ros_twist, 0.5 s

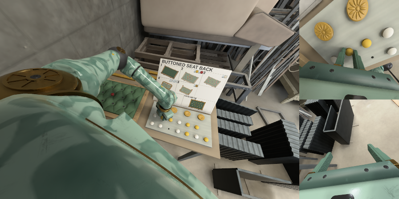R 77 -501 655, 64 -37 -68, -65 -74 -21, 110. L 355 183 881, 0 0 -100, -31 -95 0, 23. Base. Head 43 54. Camera 85 49 1482, 43 40 -81, 68 -73 0

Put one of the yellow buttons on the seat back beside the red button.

right_twist: {linear: {x: 0.000, y: 0.000, z: 0.000}, angular: {x: 0.00, y: 0.00, z: 0.00}}
right_gripper: {position: 0.110}
left_twist: {linear: {x: -0.007, y: 0.023, z: 0.090}, angular: {x: 0.00, y: 0.00, z: 0.00}}
left_gripper: {position: 0.000}
cmd_vel: {linear: {x: 0.000, y: 0.000}, angular: {z: 0.000}}
head: {pan: 0.00, tilt: 0.00}
